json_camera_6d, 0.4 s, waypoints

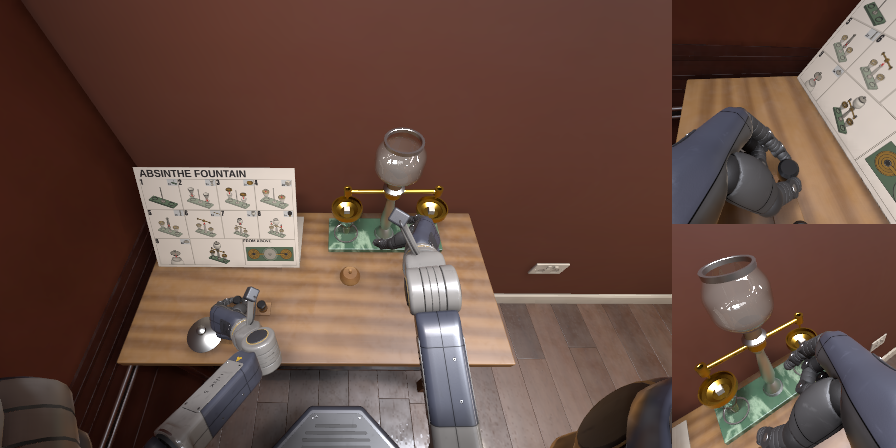R 120 16 657, -45 -2 89, 77 -52 38, 47, tips 15 4 124, 15 90 126, 6 43 75, -10 40 66, -21 39 60. L -256 200 808, 0 -15 99, 100 1 0, 8, tips 16 -30 124, 15 -62 125, 6 -45 63, -10 -42 56, -22 -42 51. Base. Head 0 54. Camera 834, 0 -59 -81
{"right": {"position": [0.120, 0.016, 0.657], "rotation": [-0.453, -0.856, -0.249, 0.769, -0.517, 0.375], "gripper": 0.047, "thumb": [0.015, 0.004, 0.124], "index": [0.015, 0.090, 0.126], "middle": [0.006, 0.043, 0.075], "ring": [-0.010, 0.040, 0.066], "little": [-0.021, 0.039, 0.060]}, "left": {"position": [-0.256, 0.200, 0.808], "rotation": [0.005, -0.989, -0.151, 1.000, 0.006, -0.002], "gripper": 0.008, "thumb": [0.016, -0.030, 0.124], "index": [0.015, -0.062, 0.125], "middle": [0.006, -0.045, 0.063], "ring": [-0.010, -0.042, 0.056], "little": [-0.022, -0.042, 0.051]}, "base": [0.000, 0.000, 0.000], "head": [0.002, 0.941]}

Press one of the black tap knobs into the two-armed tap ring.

{"right": {"position": [0.121, 0.016, 0.657], "rotation": [-0.454, -0.856, -0.249, 0.770, -0.517, 0.375], "gripper": 0.030, "thumb": [0.015, 0.015, 0.124], "index": [0.015, 0.077, 0.125], "middle": [0.006, 0.043, 0.075], "ring": [-0.010, 0.040, 0.066], "little": [-0.021, 0.039, 0.059]}, "left": {"position": [-0.206, 0.133, 0.790], "rotation": [0.092, -0.984, -0.151, 0.991, 0.105, -0.078], "gripper": 0.000, "thumb": [0.020, -0.061, 0.110], "index": [0.021, -0.030, 0.110], "middle": [0.006, -0.045, 0.063], "ring": [-0.010, -0.042, 0.056], "little": [-0.021, -0.041, 0.051]}, "base": [0.000, 0.000, 0.000], "head": [0.005, 0.941]}
